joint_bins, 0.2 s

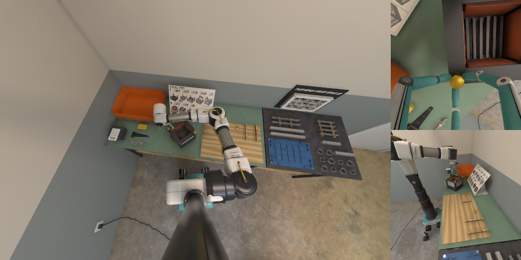R joints 79 -2 -96 88 79 -84 -88, 495 198 952, 0 0 -100, -100 2 0, 23, tips 0 -17 198, 17 11 199, -15 8 199. Torso joints 472. Base. Camera 38 -5 1973, 38 -3 -92, -7 -100 0

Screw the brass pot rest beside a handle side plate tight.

122 129 134 130 121 124 218 47 128 128 128 128 128 128 128 128 128 129 128 128 128
